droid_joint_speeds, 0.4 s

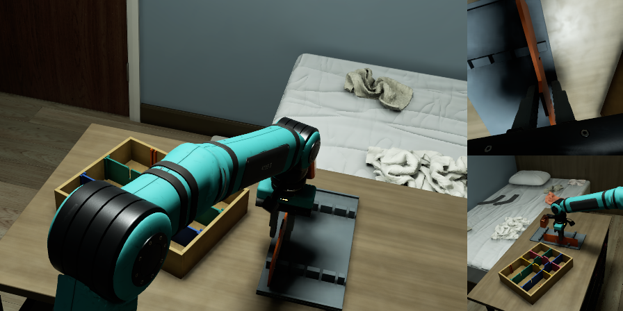R joints 31 14 98 0 69 -17, 672 -369 62, 0 0 -100, 25 97 0, 20. Camera -386 -204 1020, 81 -4 -59, 0 -100 7

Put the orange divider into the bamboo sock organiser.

[0.00, 0.00, 0.00, 0.00, 0.00, 0.00, 1.00]
